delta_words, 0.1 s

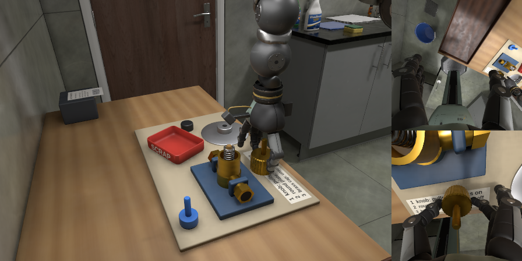R 139 386 539, 1 100 0, -26 1 97, 53, tips 0 -36 145, 23 78 145, 0 35 147, -23 78 145. L 237 36 95, 0 100 0, -69 0 73, 126, tips 0 76 145, 23 -74 147, 0 -74 147, -23 -74 147. Camera 428, -2 50 87, 100 5 0

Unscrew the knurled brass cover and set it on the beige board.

R up 8 tipaway 0 open 7t500495500i500505498m500505500r500505498 L right 0 tipaway 0
